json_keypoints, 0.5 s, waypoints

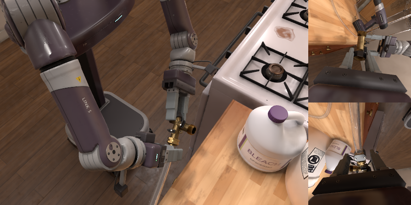R 582 -241 135, 28 63 -73, -89 -13 -45, 61. L 549 -150 151, 45 -80 -38, -37 -56 74, 35. Camera 725 -487 777, -33 45 -83, 80 60 0
{"right": {"points": [548.9, -316.4, 221.7, 618.3, -235.9, 152.8, 546.4, -246.0, 116.3]}, "left": {"points": [495.0, -53.9, 197.1, 539.1, -166.0, 171.5, 559.7, -134.8, 130.5]}}

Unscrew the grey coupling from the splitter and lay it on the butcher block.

{"right": {"points": [551.6, -310.1, 213.8, 621.2, -229.2, 145.6, 549.6, -239.3, 108.7]}, "left": {"points": [494.6, -53.4, 197.3, 545.4, -155.8, 159.4, 553.0, -144.4, 144.3]}}
